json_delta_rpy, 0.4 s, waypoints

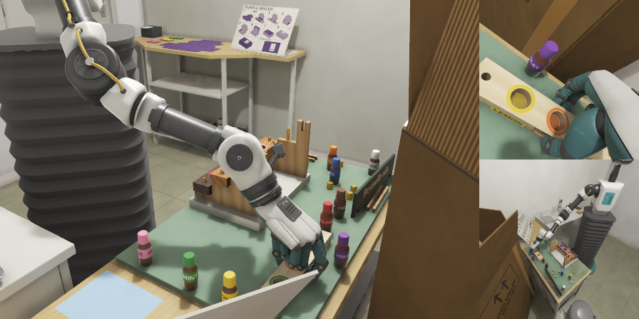R 396 -653 31, 0 0 -100, 70 -71 0, 40, tips 15 18 124, 24 74 125, 6 74 125, -10 40 65, -21 39 59. Base. Camera 175 -1184 513, 20 88 -43, 98 -22 0

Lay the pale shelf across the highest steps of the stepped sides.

{"arm": {"position": {"x": 0.0, "y": -0.1, "z": 17.8}, "grip": 0.26, "thumb": {"thumb_x": 1.0, "thumb_y": 16.9, "thumb_z": -3.0}, "index": {"index_x": -1.2, "index_y": -8.9, "index_z": -0.8}, "middle": {"middle_x": 0.1, "middle_y": -8.9, "middle_z": -1.9}, "ring": {"ring_x": 0.0, "ring_y": 0.0, "ring_z": -4.6}, "little": {"little_x": 1.1, "little_y": 0.0, "little_z": -4.4}}, "base": {"forward": -0.1, "left": 0.0, "turn_left": 0.0}}
